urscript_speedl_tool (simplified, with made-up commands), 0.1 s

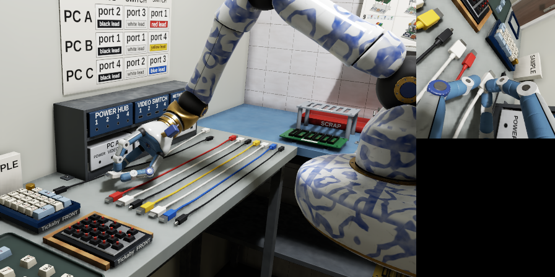R -171 342 838, -59 48 -65, -80 -43 41, 12, tips 0 -17 145, 7 4 140, -14 10 146. Base. Camera 383, 2 29 96, 100 -6 0

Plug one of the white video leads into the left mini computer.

speedl(in_tool([0.023, -0.012, -0.062, -0.63, -0.49, 0.46]), a=5)
rq_move(255)
set_thumb([0.000, 0.013, -0.004])
set_index([0.000, 0.000, 0.000])
set_middle([0.017, -0.014, -0.010])
set_base([0.000, 0.000, 0.00])
